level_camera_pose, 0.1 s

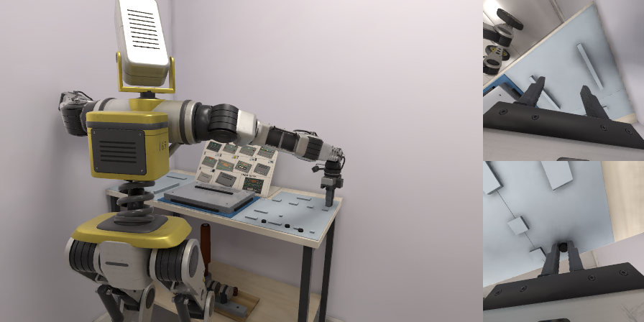R 385 412 1140, 0 100 0, 62 0 79, 16. L -472 294 1327, 1 100 -1, -27 1 96, 70. Base. Camera 427, 1 20 98, 100 -3 0
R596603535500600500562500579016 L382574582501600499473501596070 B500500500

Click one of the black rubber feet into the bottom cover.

R596601535500600500562500579009
